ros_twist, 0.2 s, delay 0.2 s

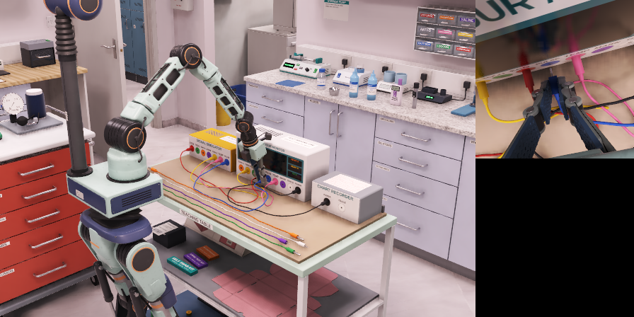R 621 -62 74, 35 1 -94, 0 -100 -1, 12. Base. Camera -983 -1633 1036, 64 68 -36, 73 -69 0

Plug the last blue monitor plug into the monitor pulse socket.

twist: {linear: {x: 0.022, y: -0.004, z: 0.001}, angular: {x: 0.00, y: 0.03, z: 0.00}}
gripper: {position: 0.000}
cmd_vel: {linear: {x: 0.000, y: 0.000}, angular: {z: 0.00}}
